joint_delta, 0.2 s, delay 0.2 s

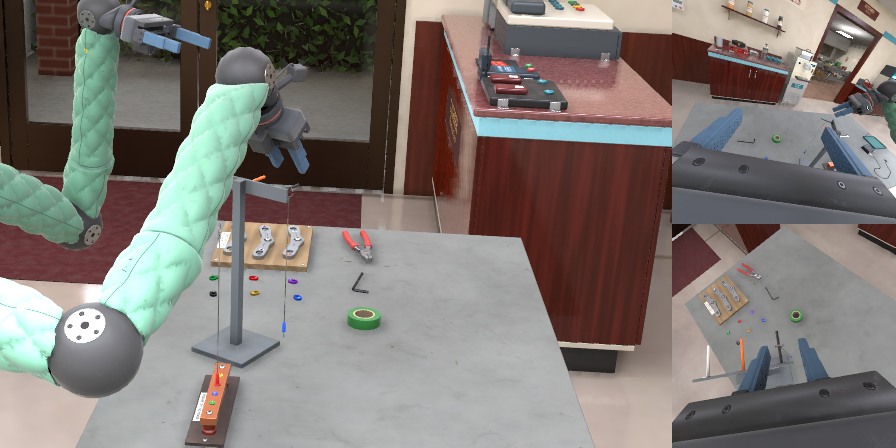R joints 82 16 -56 100 -102 84 14, 760 180 1156, 25 57 -78, 91 -42 -1, 40. L joints 21 51 46 136 -100 88 16, 505 539 1265, 94 -28 -18, -27 -96 9, 110. Torso joints 560. Camera 1018 -1559 1684, -9 94 -34, 99 12 5

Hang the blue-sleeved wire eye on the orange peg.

R511485484494494515516500
